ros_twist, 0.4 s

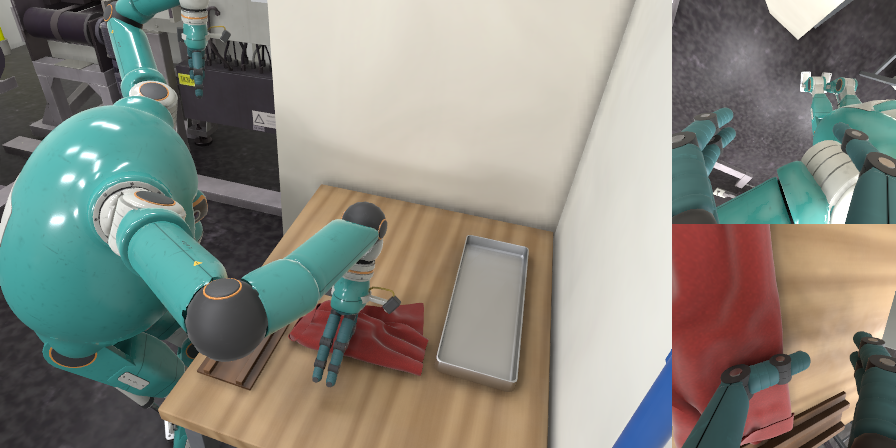R 366 -422 887, -25 -33 -91, -53 -74 41, 47, tips 0 16 128, 12 80 144, -12 80 144. L 197 327 1101, -10 -1 -99, -1 -100 1, 106, tips 0 62 145, 12 -61 146, -12 -61 146. Base. Camera 209 -950 1583, 21 77 -60, 97 -26 1

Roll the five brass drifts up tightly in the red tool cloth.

right_twist: {linear: {x: 0.043, y: 0.057, z: -0.003}, angular: {x: 0.00, y: 0.00, z: 0.00}}
right_gripper: {position: 0.048}
right_thumb: {thumb_x: 0.000, thumb_y: 0.000, thumb_z: 0.000}
right_index: {index_x: 0.000, index_y: 0.000, index_z: 0.000}
right_middle: {middle_x: 0.000, middle_y: 0.000, middle_z: 0.000}
left_twist: {linear: {x: 0.000, y: 0.000, z: 0.000}, angular: {x: 0.00, y: 0.00, z: 0.00}}
left_gripper: {position: 0.107}
left_thumb: {thumb_x: 0.000, thumb_y: 0.000, thumb_z: 0.000}
left_index: {index_x: 0.000, index_y: 0.000, index_z: 0.000}
left_middle: {middle_x: 0.000, middle_y: 0.000, middle_z: 0.000}
cmd_vel: {linear: {x: 0.000, y: 0.000}, angular: {z: 0.000}}
